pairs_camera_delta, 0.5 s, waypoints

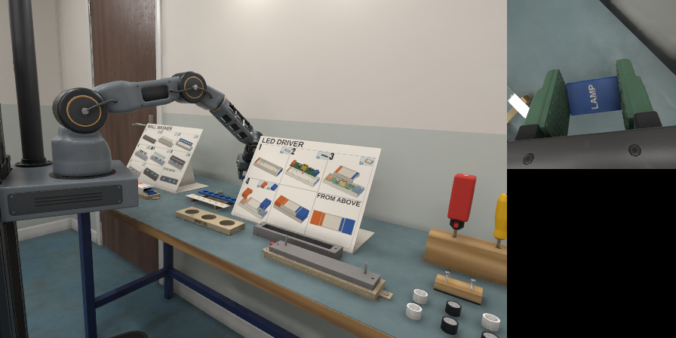R -32 23 1310, -19 65 73, 97 0 26, 43. Base. Camera 351, 5 -98 -19

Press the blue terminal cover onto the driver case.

position x=-41 y=-12 z=-16 rotation rx=-2.6 ry=+8.7 rz=+5.8 grip=-10 | base forward=+0 left=+0 turn_left=+0.1
